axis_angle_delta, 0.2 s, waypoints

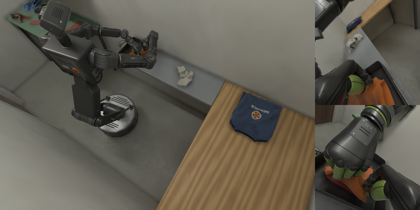R 521 -249 72, 0 0 -100, 24 97 0, 0, tips 14 42 124, 21 51 126, 4 51 125, -13 51 122, -28 53 110. L 420 -221 71, 0 -2 -100, 15 99 -2, 0, tips 13 -48 123, 22 -48 125, 1 -52 126, -13 -47 122, -28 -49 110. Base. Camera -444 -830 1170, 38 20 -90, 38 -92 -4

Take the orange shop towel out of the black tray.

right position: 0.0 0.1 0.1; gripper: 0.0; thumb: 0.1 0.3 -0.1; index: 0.0 -0.2 -0.1; middle: 0.1 0.0 0.0; ring: 0.0 0.2 0.0; little: 0.0 0.1 0.0
left position: -0.1 0.0 0.1; thumb: 0.6 -2.9 -1.7; index: -0.4 1.8 -0.9; middle: 0.4 1.2 -0.6; ring: 0.0 0.0 0.0; little: 0.0 0.0 0.0
base: 0.0 0.0 0.0
